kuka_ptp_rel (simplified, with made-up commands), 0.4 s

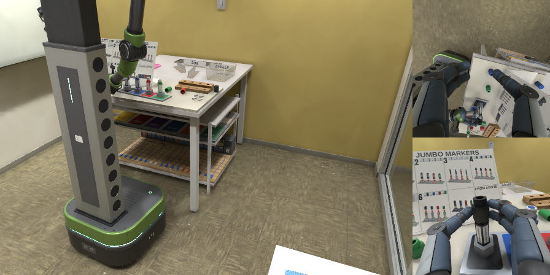R joints -73 9 44 45 48 54, 401 189 877, 100 3 3, 3 -100 1, 24, tips 0 -22 145, 12 20 146, -12 20 146. L joints 69 -1 120 31 -92 135, 275 568 1006, 0 0 -100, 97 26 0, 39, tips 0 29 146, 12 -27 147, -12 -27 147. Torso joints 732. Base. Camera -1124 -1146 1437, 80 40 -45, 46 -89 2

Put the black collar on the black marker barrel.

R: GRIP(30.7)
R: SET_thumb({thumb_x 0.0, thumb_y -13.9, thumb_z 3.1})
R: SET_index({index_x 0.0, index_y 12.6, index_z 2.9})
R: SET_middle({middle_x 0.0, middle_y 12.6, middle_z 2.8})
L: GRIP(39.7)
